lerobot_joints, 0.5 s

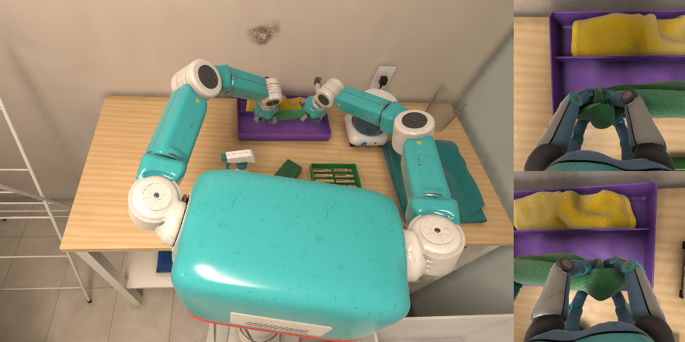R joints 85 24 -91 58 -96 50 1, 643 -66 103, 40 18 -90, -50 -78 -37, 16, tips 0 -15 121, 16 0 123, 0 14 121, -15 0 121. L joints 100 21 -118 67 -88 47 35, 612 96 99, 41 7 -91, 75 -59 30, 15, tips 0 13 123, 11 0 125, 0 -15 123, -23 0 120. Torso joints 555. Base. Camera -244 77 992, 56 1 -83, 12 -99 7
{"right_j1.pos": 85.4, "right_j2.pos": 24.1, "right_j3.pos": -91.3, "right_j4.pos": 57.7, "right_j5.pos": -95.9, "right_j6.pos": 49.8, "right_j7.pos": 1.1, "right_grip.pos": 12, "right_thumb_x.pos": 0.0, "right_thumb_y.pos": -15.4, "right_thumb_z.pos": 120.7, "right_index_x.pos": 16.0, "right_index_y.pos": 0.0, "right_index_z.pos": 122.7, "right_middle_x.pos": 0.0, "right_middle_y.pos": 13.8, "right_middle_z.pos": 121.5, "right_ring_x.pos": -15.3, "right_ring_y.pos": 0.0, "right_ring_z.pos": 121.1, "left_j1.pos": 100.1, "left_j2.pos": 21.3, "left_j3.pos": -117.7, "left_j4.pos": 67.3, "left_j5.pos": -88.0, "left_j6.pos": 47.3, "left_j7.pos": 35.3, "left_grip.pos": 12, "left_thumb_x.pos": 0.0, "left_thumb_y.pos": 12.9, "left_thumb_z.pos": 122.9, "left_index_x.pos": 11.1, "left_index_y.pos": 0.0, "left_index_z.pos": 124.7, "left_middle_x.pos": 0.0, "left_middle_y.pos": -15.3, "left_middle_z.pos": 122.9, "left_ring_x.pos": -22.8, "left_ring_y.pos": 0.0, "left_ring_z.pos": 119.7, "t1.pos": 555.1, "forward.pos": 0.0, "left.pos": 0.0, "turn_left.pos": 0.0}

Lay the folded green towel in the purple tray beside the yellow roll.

{"right_j1.pos": 80.0, "right_j2.pos": 17.7, "right_j3.pos": -92.1, "right_j4.pos": 46.9, "right_j5.pos": -97.1, "right_j6.pos": 44.8, "right_j7.pos": -3.2, "right_grip.pos": 1, "right_thumb_x.pos": 0.0, "right_thumb_y.pos": 0.3, "right_thumb_z.pos": 110.7, "right_index_x.pos": -15.0, "right_index_y.pos": 0.0, "right_index_z.pos": 101.6, "right_middle_x.pos": 0.0, "right_middle_y.pos": -14.2, "right_middle_z.pos": 101.9, "right_ring_x.pos": 10.6, "right_ring_y.pos": 0.0, "right_ring_z.pos": 103.6, "left_j1.pos": 93.2, "left_j2.pos": 16.5, "left_j3.pos": -119.3, "left_j4.pos": 58.8, "left_j5.pos": -90.9, "left_j6.pos": 44.0, "left_j7.pos": 35.2, "left_grip.pos": 0, "left_thumb_x.pos": 0.0, "left_thumb_y.pos": -9.7, "left_thumb_z.pos": 108.6, "left_index_x.pos": -24.0, "left_index_y.pos": 0.0, "left_index_z.pos": 97.3, "left_middle_x.pos": 0.0, "left_middle_y.pos": 16.0, "left_middle_z.pos": 101.4, "left_ring_x.pos": -6.4, "left_ring_y.pos": 0.0, "left_ring_z.pos": 111.7, "t1.pos": 555.1, "forward.pos": 0.1, "left.pos": 0.0, "turn_left.pos": 0.0}
